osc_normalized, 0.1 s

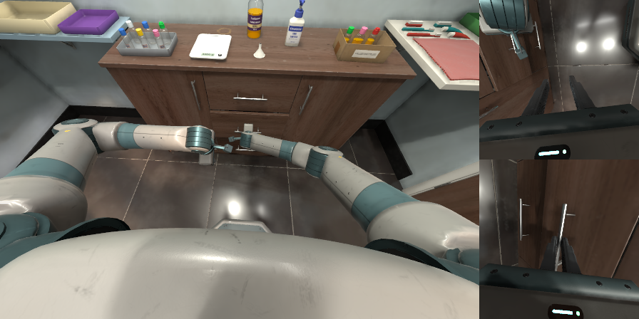R 764 0 429, 73 0 -68, 68 0 73, 12. L 498 152 582, 37 2 -93, -93 -4 -37, 48. Base. Head 4 60. Camera 121 6 1209, 50 3 -87, 7 -100 0

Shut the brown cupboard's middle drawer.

[0.015, 0.001, 0.000, 0.000, 0.000, 0.000, 1.00, 0.000, 0.000, 0.000, 0.000, 0.000, 0.000, 0.25, 0.000, 0.000, 0.000, 0.000, 0.000]
